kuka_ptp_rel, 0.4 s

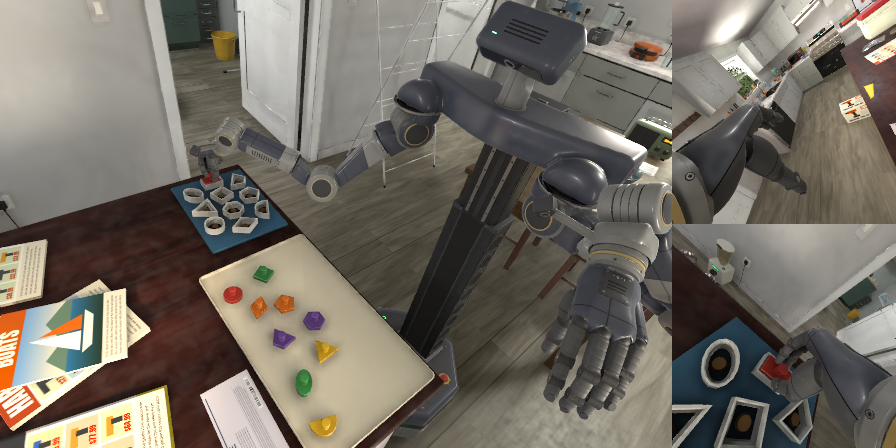R joints 33 52 20 57 -36 -75 33, 479 -657 51, 0 0 -100, 12 -99 0, 21, tips 16 26 124, 24 62 125, 6 61 125, -10 42 57, -22 41 51. L joints 75 93 -45 109 59 -90 43, 489 381 409, 40 15 -91, -85 -31 -42, 96, tips 15 12 123, 21 -106 124, 4 -106 125, -13 -107 122, -28 -104 102. Torso joints 656. Base. Camera 880 356 821, -53 -52 -67, -77 63 12

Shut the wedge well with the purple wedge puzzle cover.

R: PTP_REL {A1 -0.03, A2 -0.05, A3 0.01, A4 0.16, A5 0.01, A6 -0.07, A7 -0.04}
R: GRIP(36.6)
R: SET_thumb({thumb_x 0.0, thumb_y 3.3, thumb_z 0.1})
R: SET_index({index_x -0.6, index_y -0.2, index_z 0.9})
R: SET_middle({middle_x 1.0, middle_y -1.5, middle_z 0.7})
R: SET_ring({ring_x 0.0, ring_y -1.1, ring_z 4.5})
R: SET_little({little_x 0.0, little_y -1.2, little_z 3.5})
L: PTP_REL {A1 0.08, A2 -0.05, A3 0.05, A4 0.02, A5 0.04, A6 0.02, A7 -0.06}
